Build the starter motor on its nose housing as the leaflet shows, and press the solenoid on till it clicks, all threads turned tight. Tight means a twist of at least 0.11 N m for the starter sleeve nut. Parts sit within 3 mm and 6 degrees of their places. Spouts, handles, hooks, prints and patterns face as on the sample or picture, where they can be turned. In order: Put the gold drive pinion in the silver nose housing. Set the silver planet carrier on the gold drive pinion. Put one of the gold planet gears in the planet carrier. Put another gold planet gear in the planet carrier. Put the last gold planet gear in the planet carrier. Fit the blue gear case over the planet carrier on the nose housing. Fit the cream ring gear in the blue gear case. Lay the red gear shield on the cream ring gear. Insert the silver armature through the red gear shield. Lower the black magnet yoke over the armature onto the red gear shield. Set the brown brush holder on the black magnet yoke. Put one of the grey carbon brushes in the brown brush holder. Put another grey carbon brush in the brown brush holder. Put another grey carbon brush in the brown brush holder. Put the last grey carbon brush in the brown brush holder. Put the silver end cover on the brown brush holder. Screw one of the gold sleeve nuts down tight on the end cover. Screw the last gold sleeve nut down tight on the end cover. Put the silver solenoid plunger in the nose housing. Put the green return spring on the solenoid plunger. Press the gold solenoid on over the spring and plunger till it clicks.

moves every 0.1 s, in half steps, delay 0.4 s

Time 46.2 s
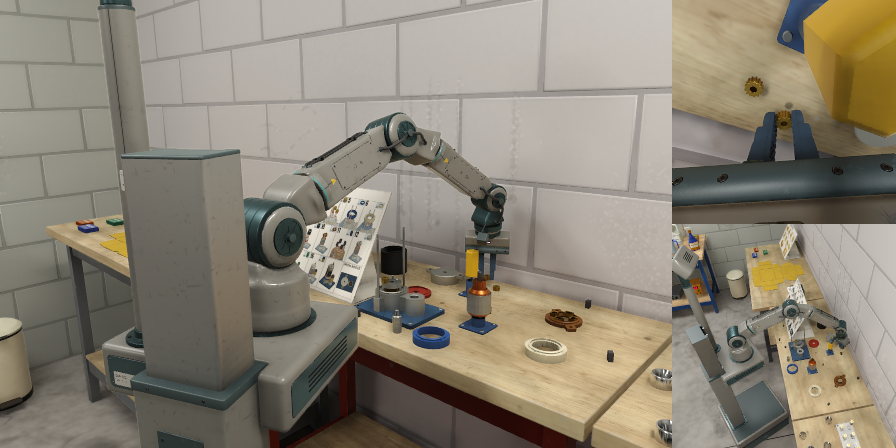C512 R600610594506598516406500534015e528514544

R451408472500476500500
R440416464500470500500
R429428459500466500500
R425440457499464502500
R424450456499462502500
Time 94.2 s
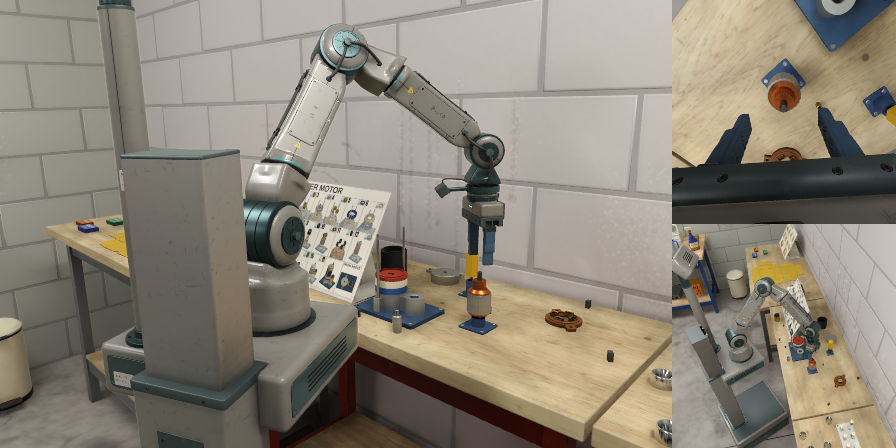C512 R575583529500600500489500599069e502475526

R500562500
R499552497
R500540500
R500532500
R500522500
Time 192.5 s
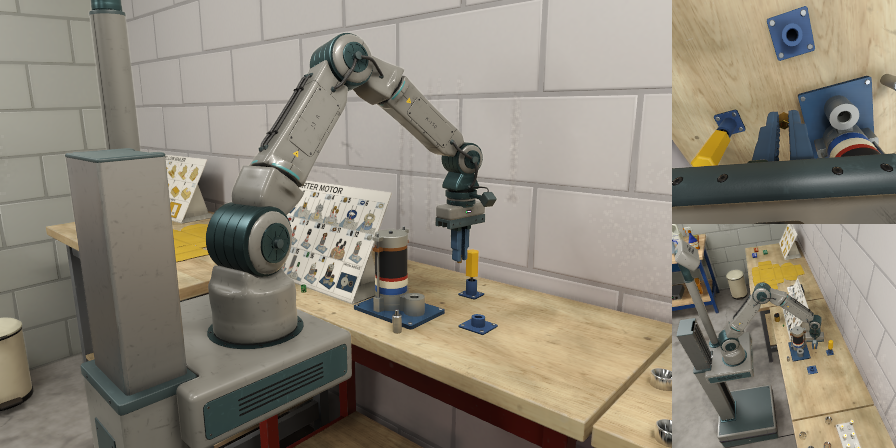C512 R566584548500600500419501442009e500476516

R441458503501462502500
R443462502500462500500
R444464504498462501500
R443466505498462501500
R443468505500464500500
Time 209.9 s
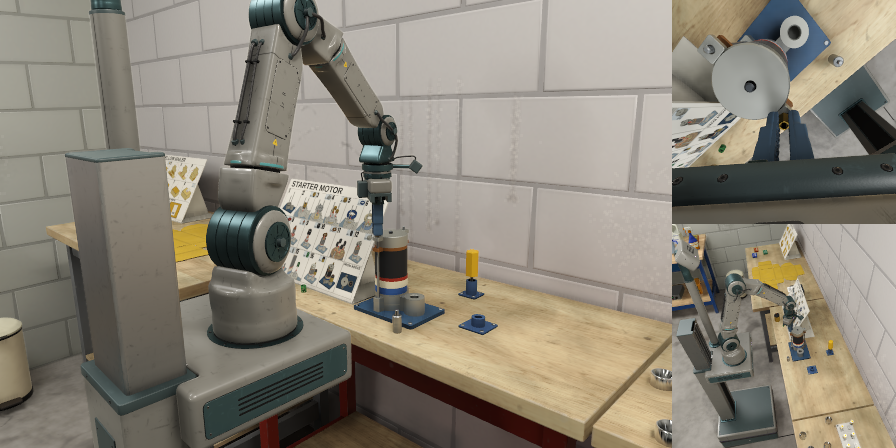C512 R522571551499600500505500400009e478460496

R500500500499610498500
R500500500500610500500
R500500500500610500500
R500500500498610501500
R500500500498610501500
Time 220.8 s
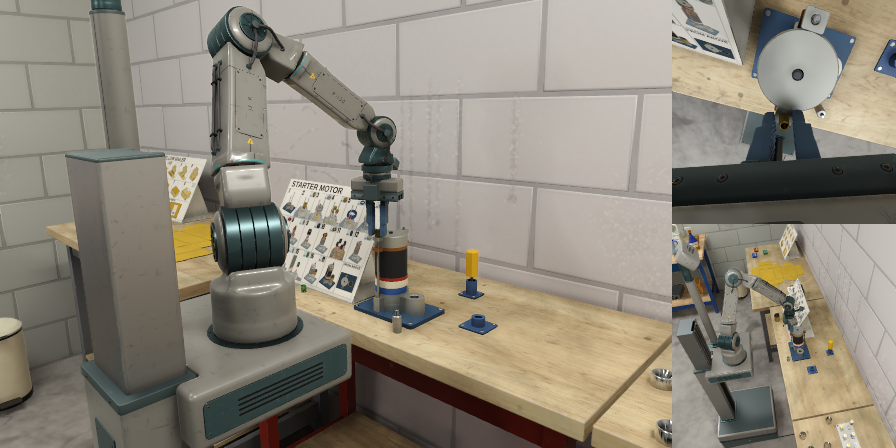C512 R522571551500600501589501455017e456467516

R499500498500396500500
R500500500500396500500
R500500500500396500500
R500500500500396500500
R500500500500396500500
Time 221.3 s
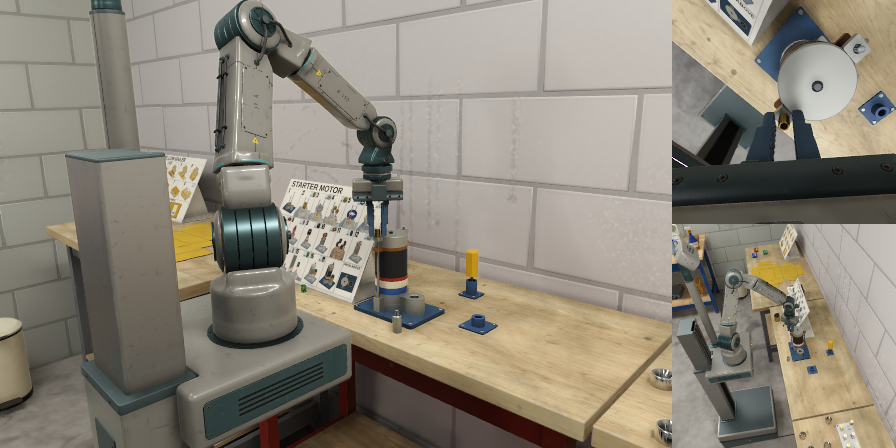C512 R522571551500600500595500530017e462464510

R500500500500396500500
R500500500500398500500e513496490
R500500500500398500500
R500500500500396500500
R502500499500396500500
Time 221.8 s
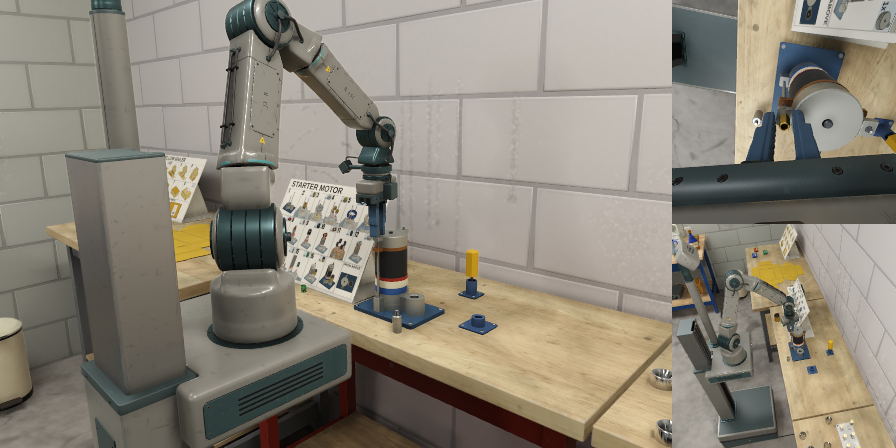C512 R522571551500600500539500592017e468462505

R502500499500396500500
R500500500500396500500
R500500500500396500500
R500500500500396500500
R500500500500396500500
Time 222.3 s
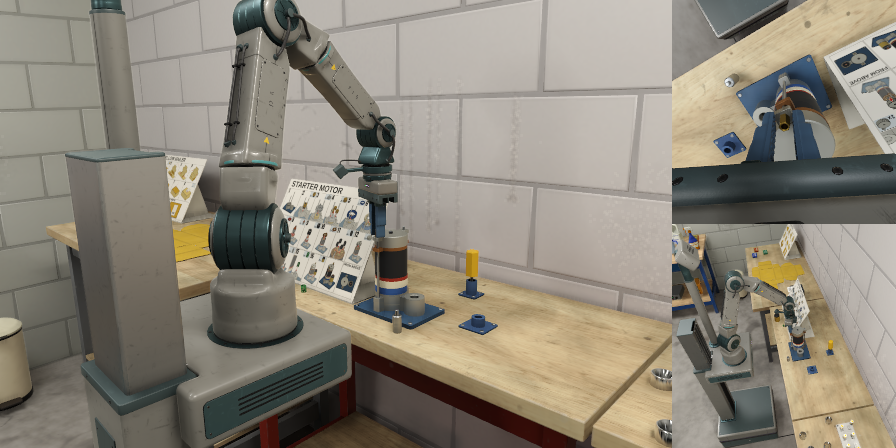C512 R522571551500600500448500585017e471461502

R500498500500396500500e505500496
R500498500500398500500
R497500500500396500500
R500500500500404500500
R500500500500438500500
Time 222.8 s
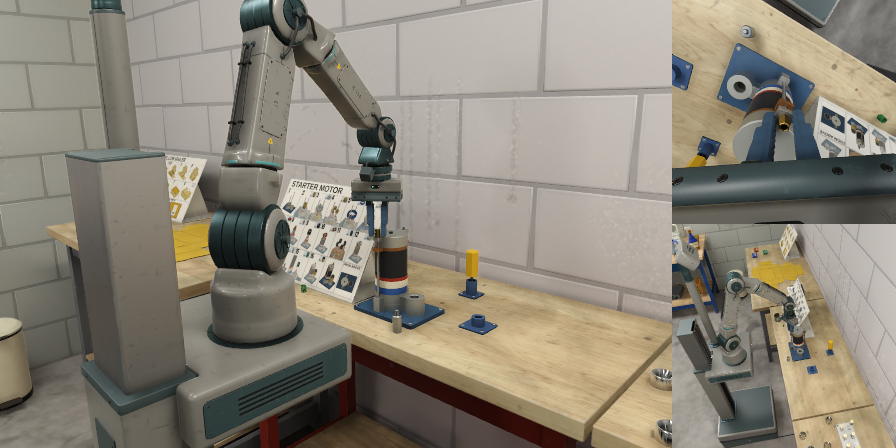C512 R522571551500600501400500498017e474460499

R500500500
hold
hold
R500500500500500500483
R500500500
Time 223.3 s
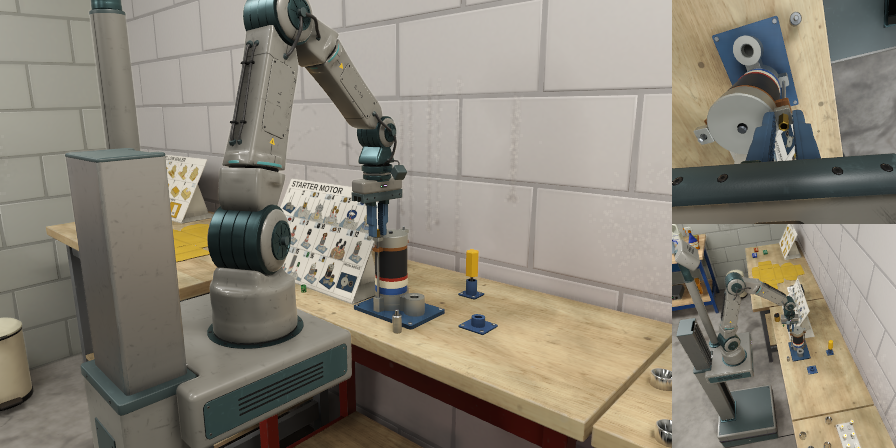C512 R522571551500600500417500445017e476460498

hold
hold
R500500500500524500500
R500500500500566500500
R500500500500596500500
R500500500500606500500
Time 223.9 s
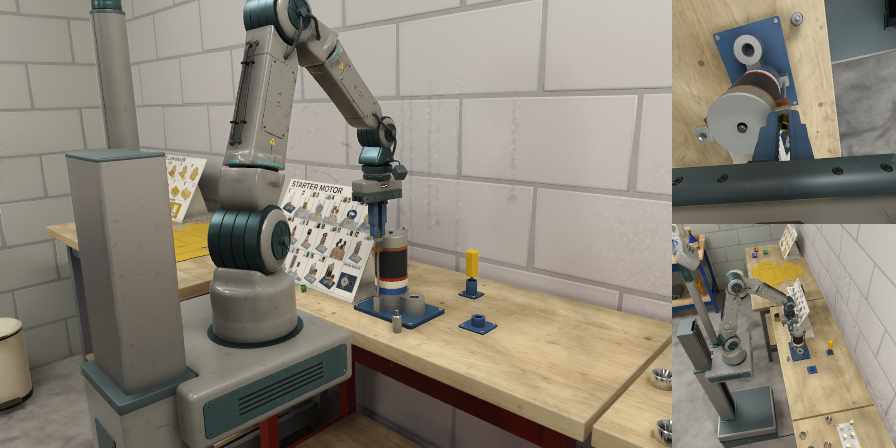C512 R522571551500600500417500445009e476460498

R500500500500606500500
R500500500500606500500
R500500500500608500500
R500500500500608500500e483504514
R500500500500608500500
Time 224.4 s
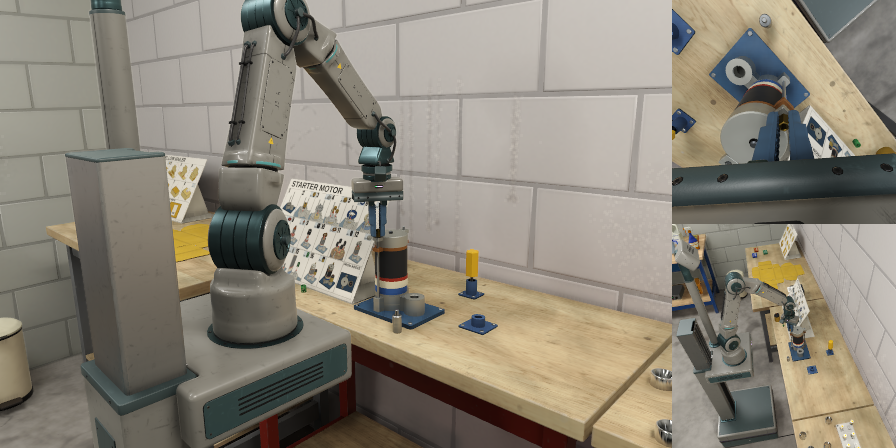C512 R522571551500600500401500512009e474460499

R500500500500606500500
R500500500500606500500
R500500500500608500500
R500500500500608500500
R500500500500606500500
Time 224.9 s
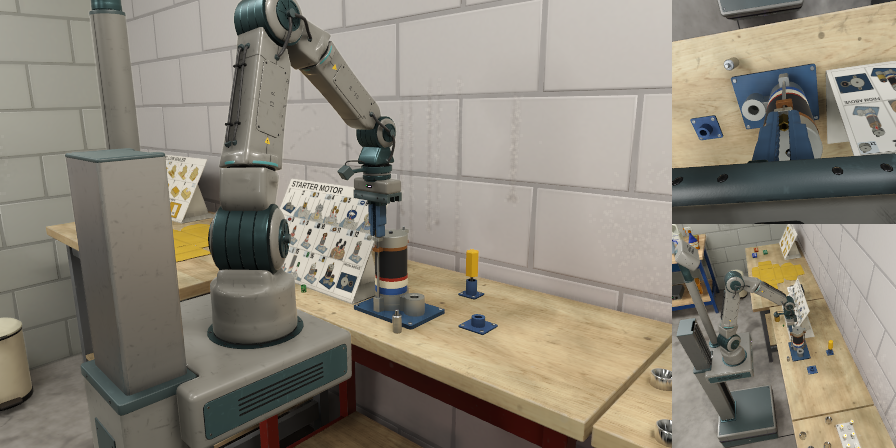C512 R522571551500600500463500593009e470461502

R499500498500606500500e479506519
R499500498500608500500
R499500498500608500500
R499500498500608500500
R499500498500606500500
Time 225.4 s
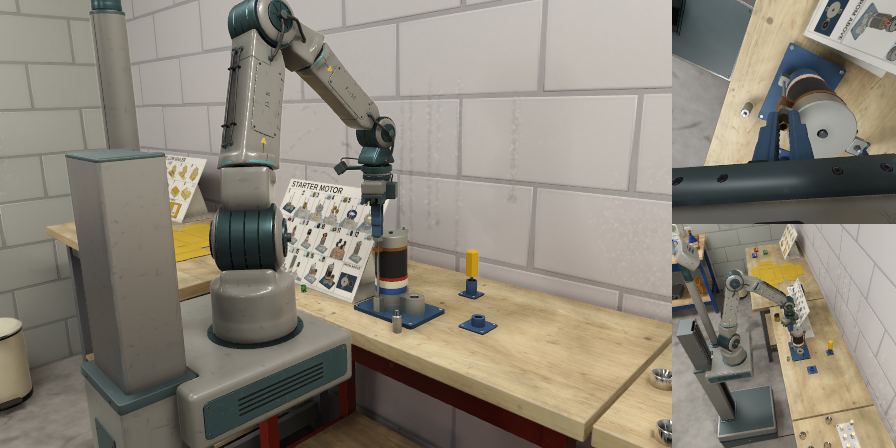C512 R522572551500600500557500582009e466462506

R499500498500606500500
R499500498500584500500
R499500498500542500500e485508517
R499500498500512500500
hold
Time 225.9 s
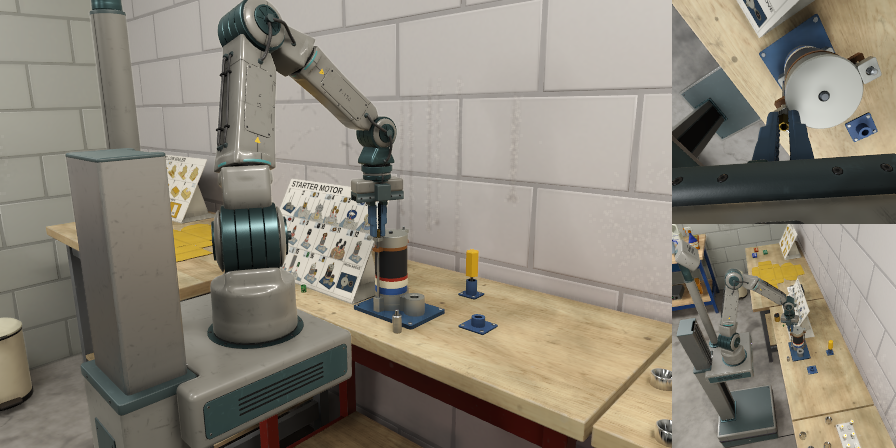C512 R522572551500600500600500508009e460464512

hold
R499500498500498500513
hold
hold
hold
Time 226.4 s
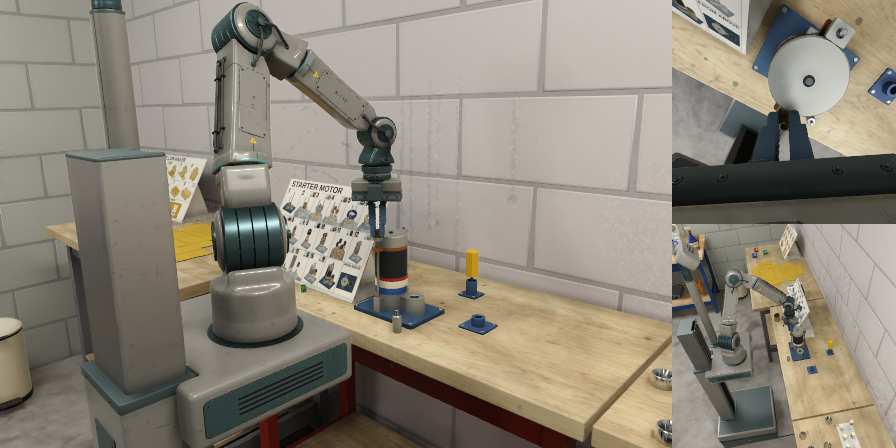C512 R522572551500600500598500479009e458465514

R501500502500476500500
R502500499500432500500
R502500499500400500500
R502498499500388500500
R500498500500388500500
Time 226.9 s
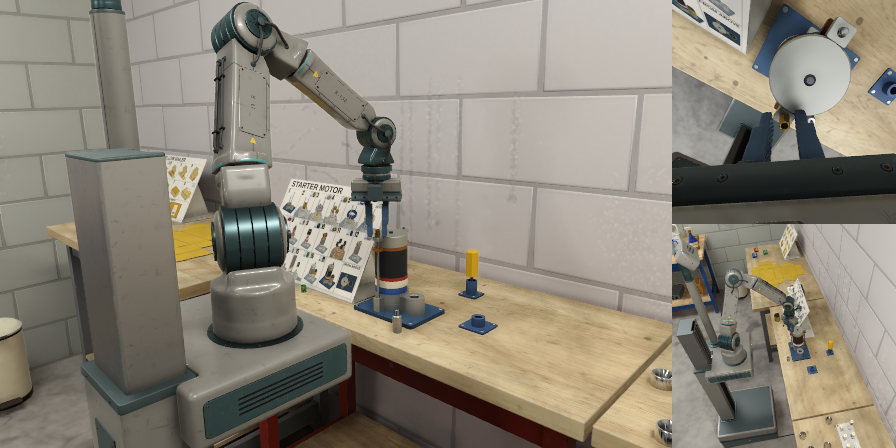C512 R522572551500600500599500486022e459465513

R500500500500388500500
R500500500501388502500
R500500500501388502500
R500500500500388500500
R500500500500388500500e511498491
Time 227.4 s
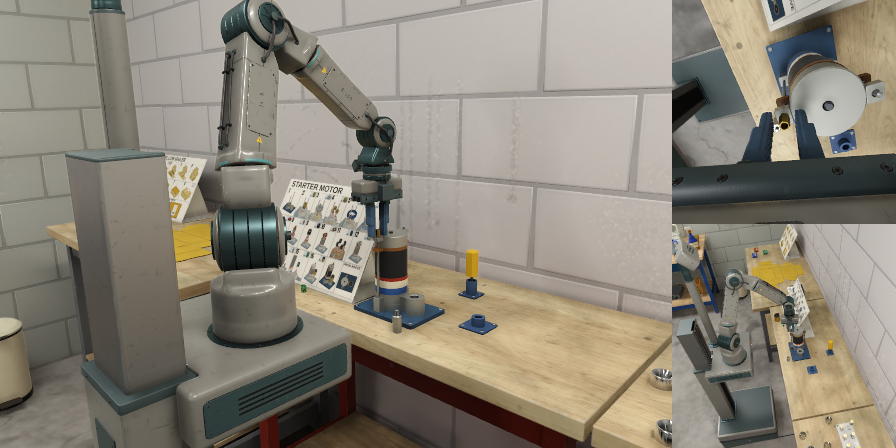C512 R522572551500600500574500567022e466462506

R500500500500388500500
R500500500500388500500
R500500500500388500500
R500500500500388500500
R500500500500412500500
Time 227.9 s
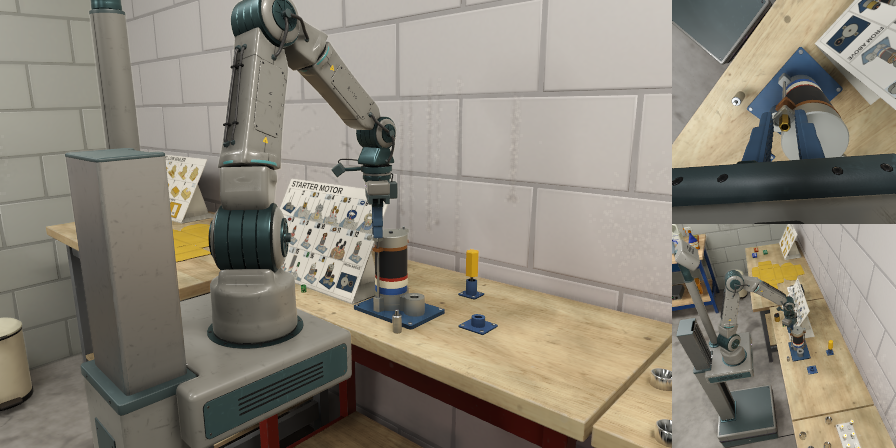C512 R522572551500600500471500596022e470461503

R500500500500456500500
hold
hold
hold
R502488499
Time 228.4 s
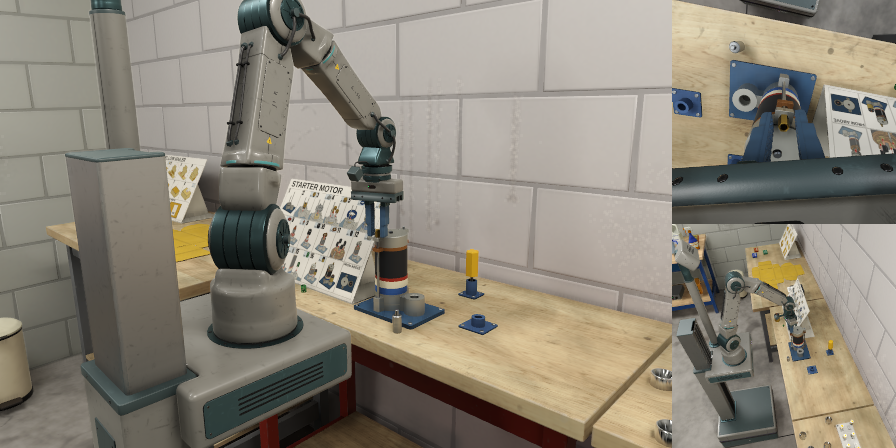C512 R522572551500600500411500546022e473460500

R500474500
R505454506
R512442516
R527440537
R543446558
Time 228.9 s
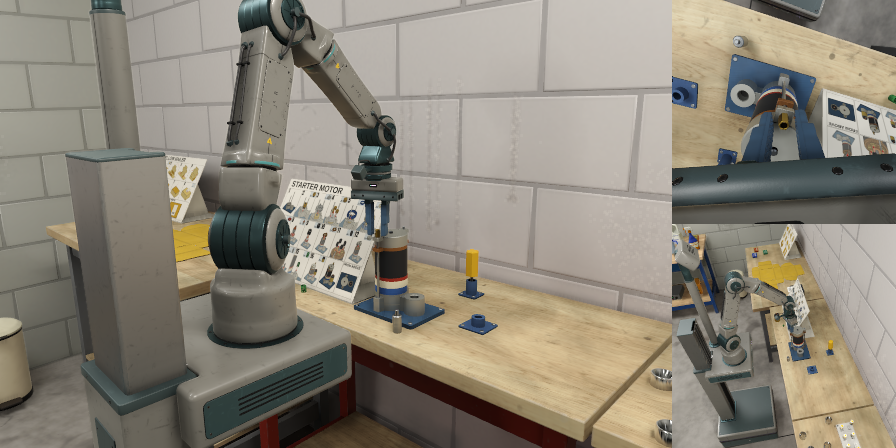C512 R522569551500600500411500545022e473460499

R554460574
R558472579e526534574
R559478581
R560482582
R562486581
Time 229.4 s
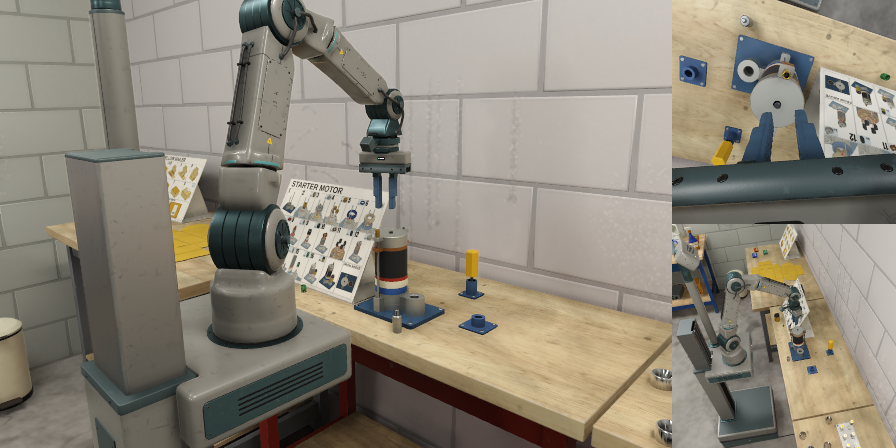C512 R532554564500600500411500545022e475462504

R562490581
R558490579
R556492573
R547494562502498499500
R537494550
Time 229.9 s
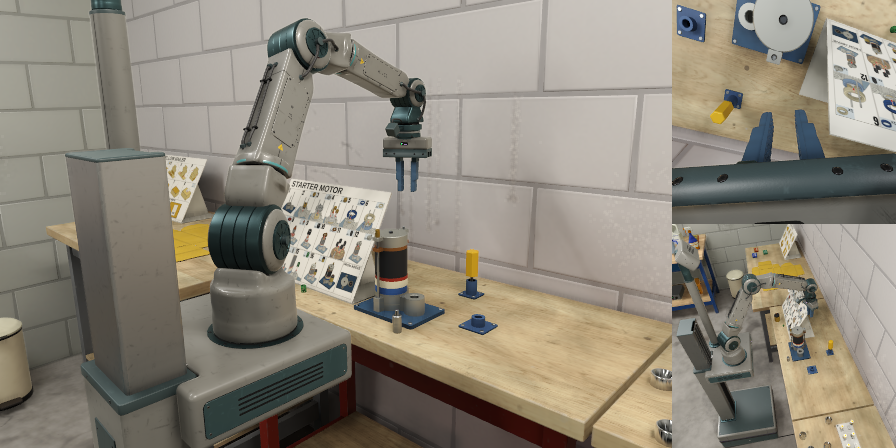C512 R546550584500600500411500545022e486475523

R523496533
R515498519
hold
hold
hold
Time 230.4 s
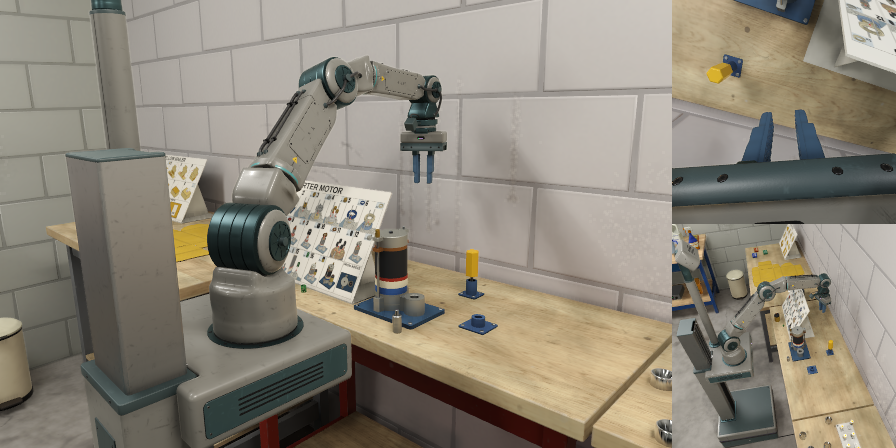C512 R558548599500600500410500544022e498490535

R494490502500500500505
R481480505
R452478507500496500500
R423480510500494500500
R402486514500494500500
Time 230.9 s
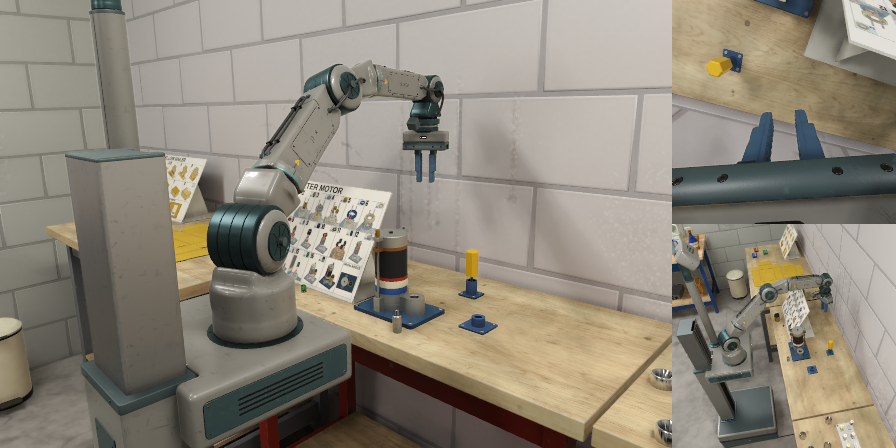C512 R558547600500600500410500544027e498491535

R392494515500494500500e427460489
R390500516500492500500
R390502516500492500500
R390506516500492500500
R389510514500492500500
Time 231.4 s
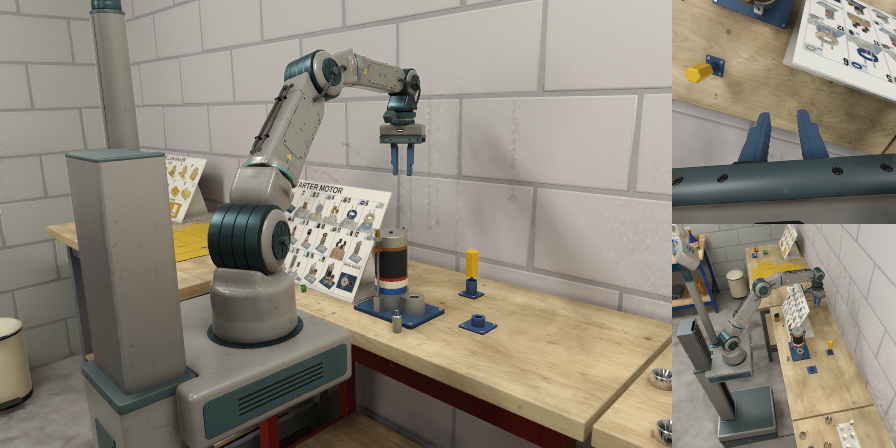C512 R535544603500600500408500540027e485482533

R389512514498492501500
R392516515498492501500
R393520516500492500500
R392524515500492500500
R393526516500494500500
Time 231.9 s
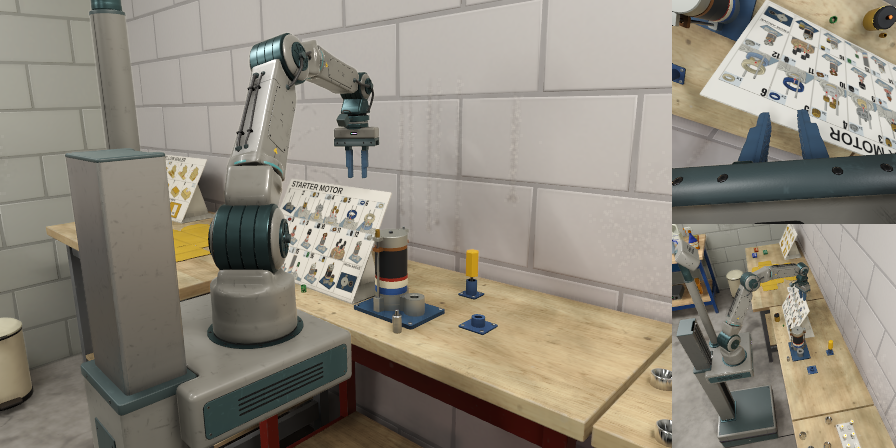C512 R505546607500600500406500533027e470476529

R394530515500494500500
R397538515500492500500
R400546513500492500500
R405556512501494502500e457516516
R412566511501494502500
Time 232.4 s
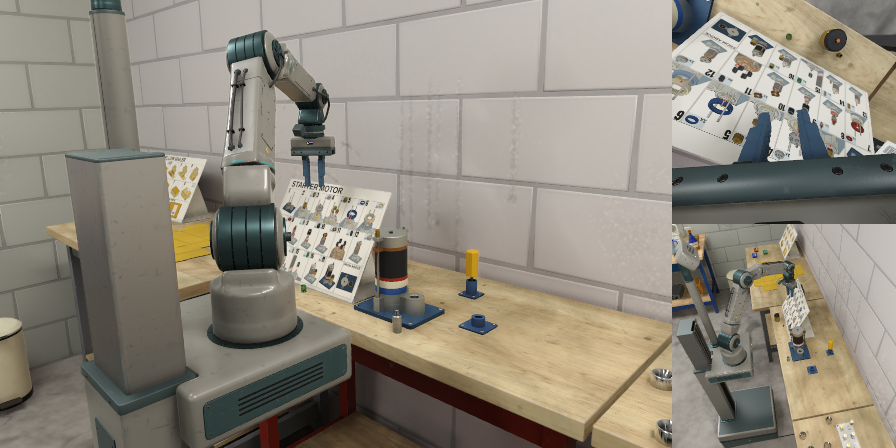C512 R477553612501600500404501527027e459475528

R425578511500494500500
R441590509
R464600506500498500500
R481606502501498502500
R494606499
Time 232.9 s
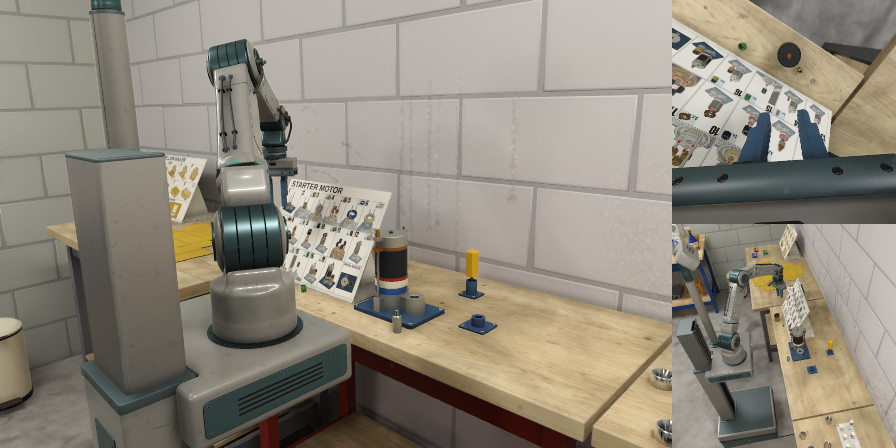C512 R454571615501600500402501521027e448480533

R500602500
R499588498
R500570497
R502548499
R500530500
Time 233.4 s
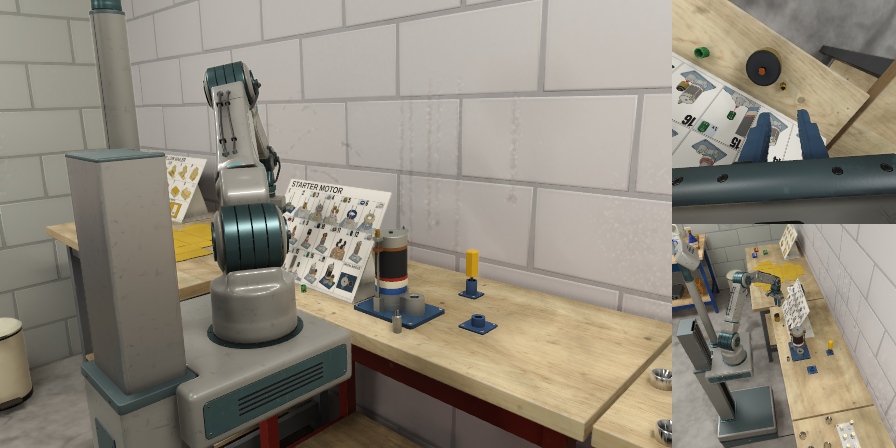C512 R450599616500600500402500520027e446490542

R500512500
hold
hold
hold
R500500500500498500500
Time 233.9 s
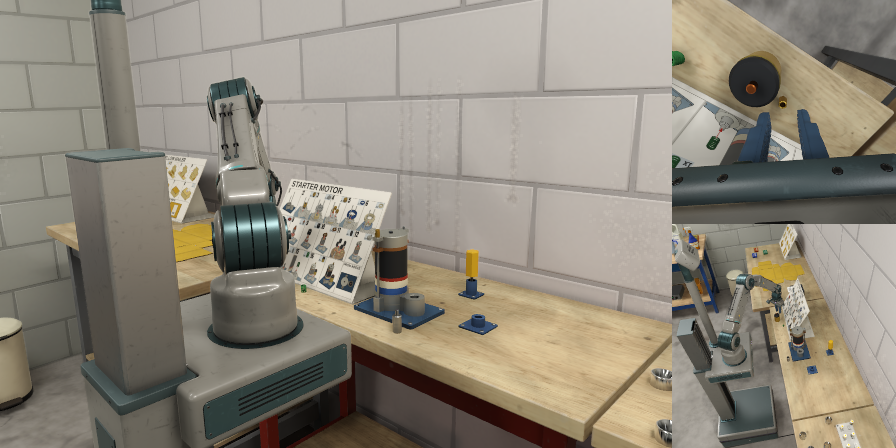C512 R450608616500600500402500520027e446495546

R500500500500492500500e494502499
R500502500500486500500
R499502498500478500500
R502504499500472500500
R502504499500466500500
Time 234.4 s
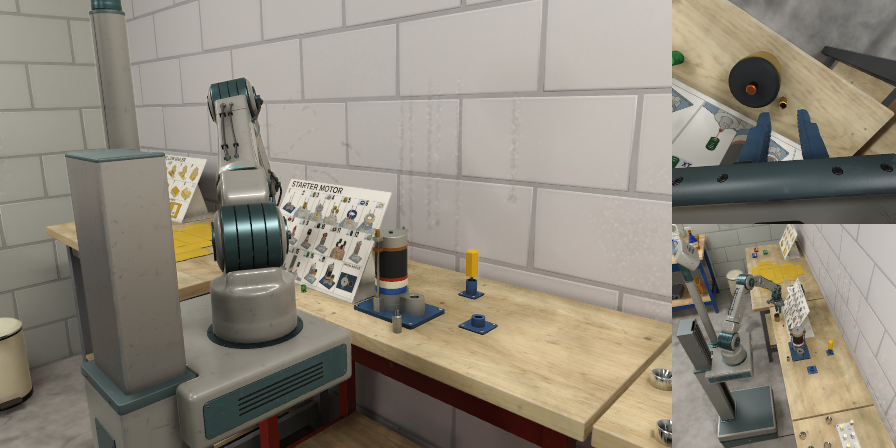C512 R450608616500600500401500516027e445495546

R502504499500462500500
R500504497500460500500
R500506497500462500500
R500506497500462500500
R500508497500462500500
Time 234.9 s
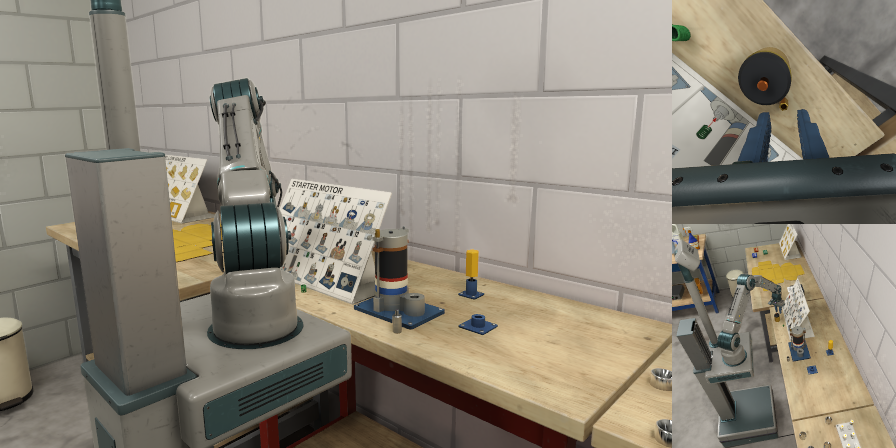C512 R450609615500600500401500487027e448496547

R502506499500464500500
R500508500500468500500
R500508500500470500500
R500510497500476500500
R502512499500482500500
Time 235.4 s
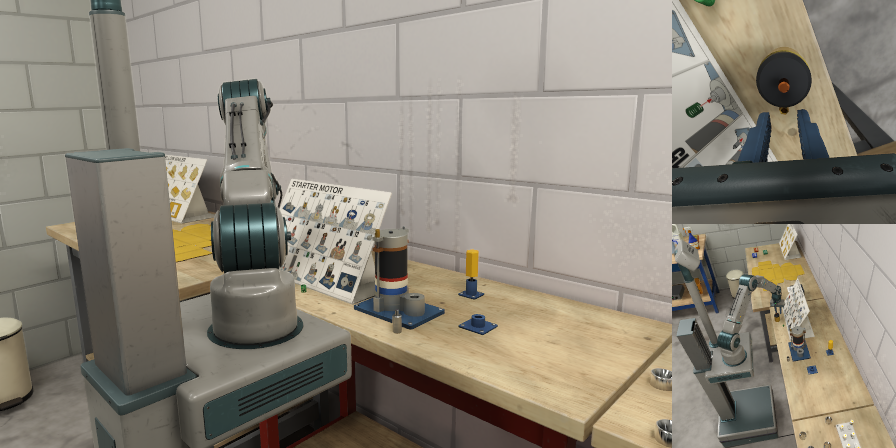C512 R451611615500600500411500454027e451496547

R500520500500488500500
R500528500
R502526499
R502518499500500500500
hold
